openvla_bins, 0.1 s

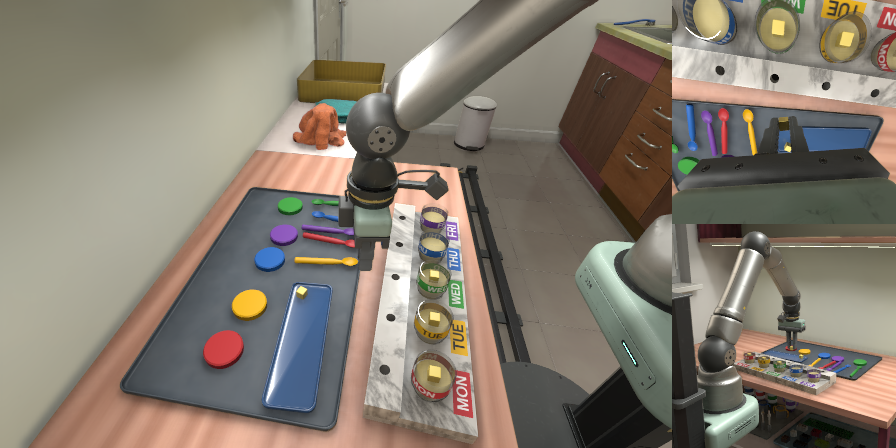R 47 56 548, -2 78 63, 1 63 -78, 14. Base. Camera 491, 1 -77 -63

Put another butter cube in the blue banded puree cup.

144 118 133 128 133 133 32 128 128 128
